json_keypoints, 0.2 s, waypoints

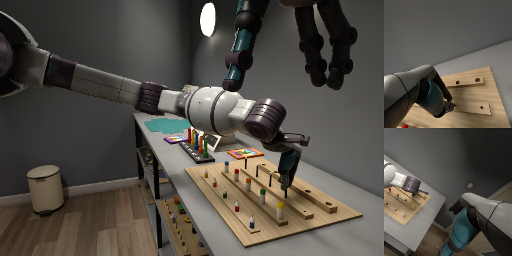R 546 -408 406, 0 0 -100, 100 0 0, 119, tips 21 -14 152, 30 130 154, 6 130 155. L 843 -124 76, 6 4 -100, -89 -45 -7, 0, tips 21 -41 154, 25 -63 154, 9 -54 82. Base. Camera 323 -657 415, 36 90 -23, 93 -37 -2
{"right": {"points": [545.6, -408.0, 525.6, 476.3, -407.8, 405.5, 615.3, -408.1, 405.7], "thumb": [21.3, -13.5, 151.9], "index": [30.0, 129.6, 153.6], "middle": [5.7, 130.3, 154.5]}, "left": {"points": [835.3, -128.0, 195.9, 833.8, -128.1, 75.5, 851.6, -119.2, 76.9], "thumb": [21.1, -40.8, 153.6], "index": [25.4, -62.6, 154.4], "middle": [8.9, -54.2, 82.3]}, "base": [0.0, 0.0, 0.000]}

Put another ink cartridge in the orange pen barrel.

{"right": {"points": [545.6, -408.0, 525.7, 476.3, -407.9, 405.6, 615.3, -408.1, 405.8]}, "left": {"points": [834.2, -126.2, 221.3, 832.7, -126.3, 100.9, 850.6, -117.3, 102.3], "thumb": [22.9, -47.0, 151.5], "index": [25.4, -63.4, 154.3], "middle": [8.9, -55.1, 83.1]}, "base": [0.2, 0.2, 0.000]}
